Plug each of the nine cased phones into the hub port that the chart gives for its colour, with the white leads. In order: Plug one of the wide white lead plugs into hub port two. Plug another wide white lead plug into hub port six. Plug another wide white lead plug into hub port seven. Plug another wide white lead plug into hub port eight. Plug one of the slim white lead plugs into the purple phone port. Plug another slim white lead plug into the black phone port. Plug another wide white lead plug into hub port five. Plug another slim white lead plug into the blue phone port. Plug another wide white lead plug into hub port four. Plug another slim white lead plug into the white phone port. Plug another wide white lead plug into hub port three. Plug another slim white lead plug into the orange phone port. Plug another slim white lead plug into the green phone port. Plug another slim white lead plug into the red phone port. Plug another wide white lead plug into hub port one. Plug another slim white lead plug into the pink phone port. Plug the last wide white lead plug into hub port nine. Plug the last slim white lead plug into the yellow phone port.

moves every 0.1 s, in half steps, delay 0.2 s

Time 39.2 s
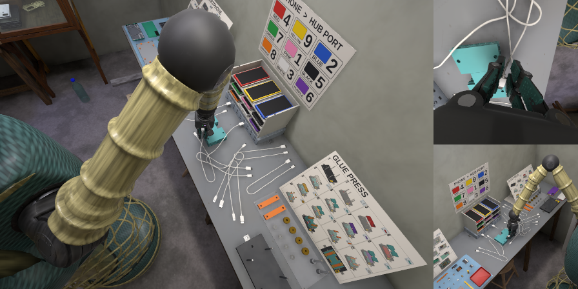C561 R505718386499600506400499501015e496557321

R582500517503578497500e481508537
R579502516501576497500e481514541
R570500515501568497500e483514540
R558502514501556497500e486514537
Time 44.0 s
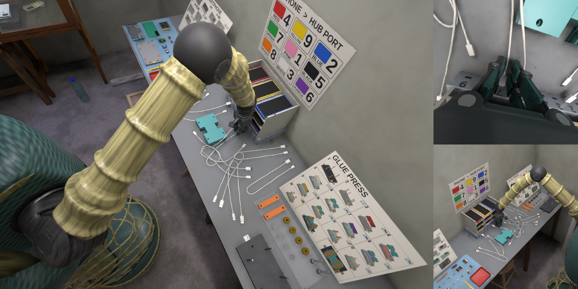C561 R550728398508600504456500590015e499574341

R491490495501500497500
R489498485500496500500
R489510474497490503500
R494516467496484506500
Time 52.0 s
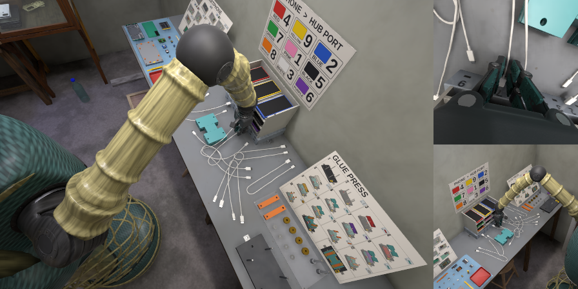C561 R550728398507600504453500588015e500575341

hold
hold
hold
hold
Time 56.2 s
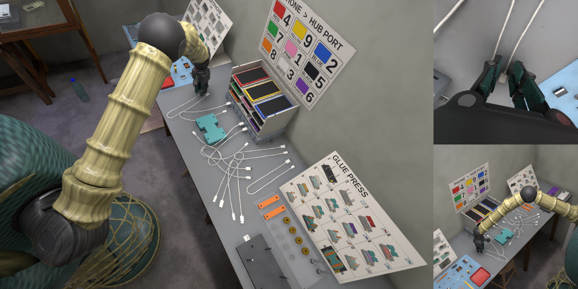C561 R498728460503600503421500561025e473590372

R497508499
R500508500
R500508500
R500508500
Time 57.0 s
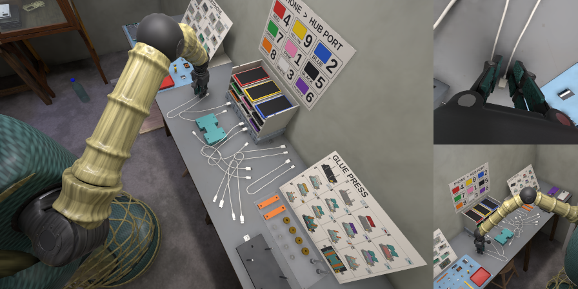C561 R498732460503600504424500565025e472592373

hold
R500506500500500500490
R500506500500500500490
R500506500500500500490
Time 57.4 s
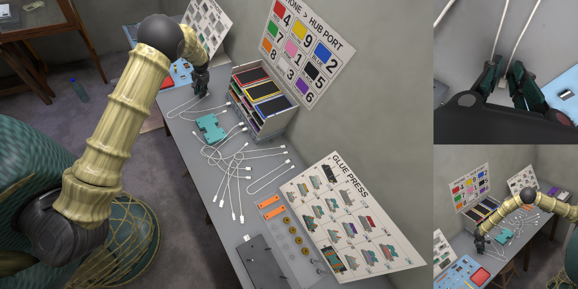C561 R498732460503600504424500565025e472592373

R500506500500500500484
hold
hold
hold
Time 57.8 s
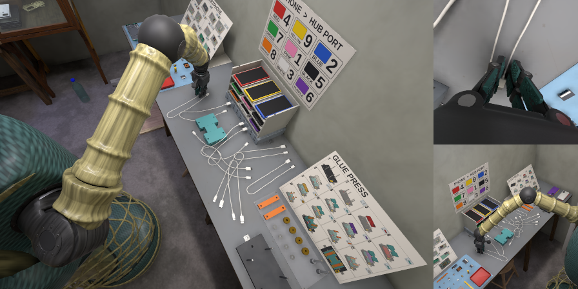C561 R498732460502600503424500565015e473592373

hold
R498484501
R498458501
R500416500
R499386498
R499370498
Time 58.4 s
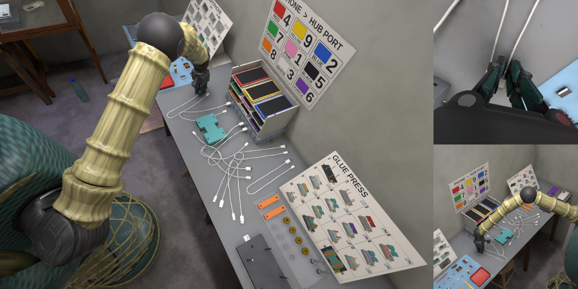C561 R498728460503600504424500565015e472589372

R500368496
R500372476500504500500
R499382448500506500500
R498404416500510500500
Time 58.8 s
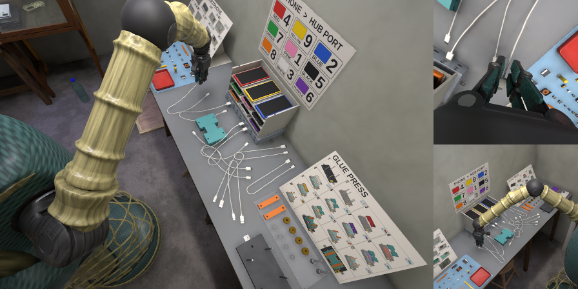C561 R498702459503600504424500565015e468575363

R498430392500514500500e484414413
R508458379499516498500e490424413
R521480373497516499500e497440418
R540512378498516501500e511462436
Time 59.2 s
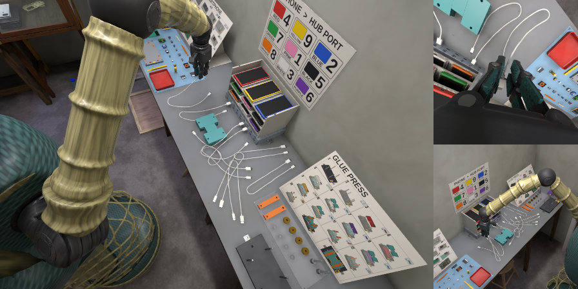C561 R497682443504600505429499571015e464556346

R558540389498516501500e526484456
R573562407499516498500e541504478
R578574420499514498500e550518494
R579580426499514498500
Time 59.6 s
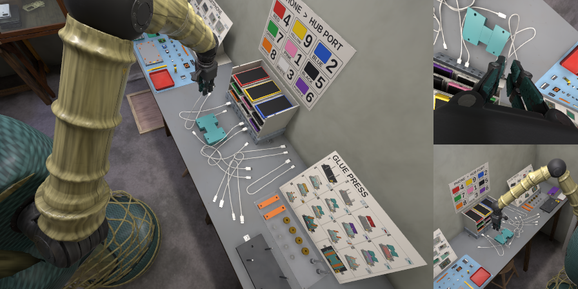C561 R505683417505600504438499579015e466546332

R579582430499514498500
R579582430501512497500
R581582432501512497500
R581582436499512498500
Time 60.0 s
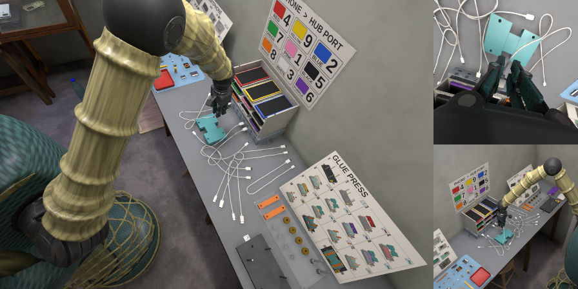C561 R522700401505600504447500585015e478552331

R580582448499510498500
R571576473501508497500
R559564494
R542544506
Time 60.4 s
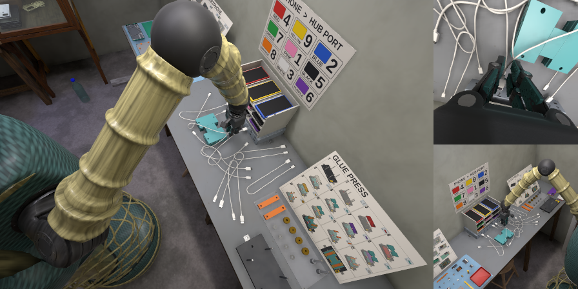C561 R540718388506600503454500589015e493562332

R524526509
R510510507
hold
hold
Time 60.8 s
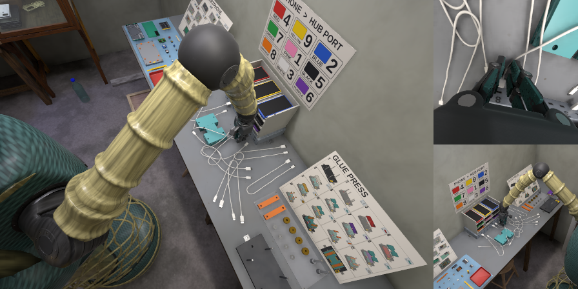C561 R550728388507600504456500590015e501571335

R500500500
hold
hold
hold
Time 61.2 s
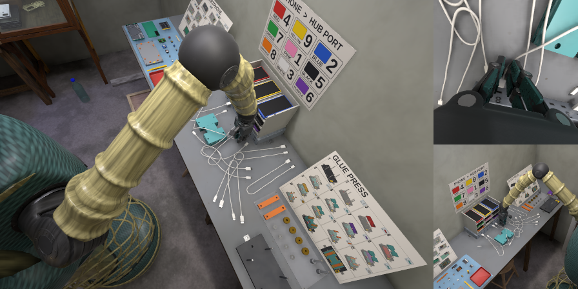C561 R550729388507600504456500590015e501571335

hold
hold
hold
hold
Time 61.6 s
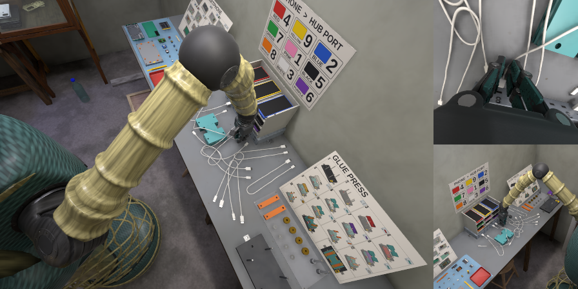C561 R550729388507600504456500590015e501571335

R501498502
R504498505
R505498507
hold
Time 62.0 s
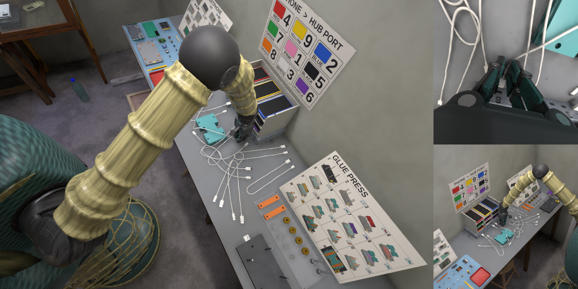C561 R550729388507600504456500590015e501571335

R503500503
R503500503
R506498504
R506498504
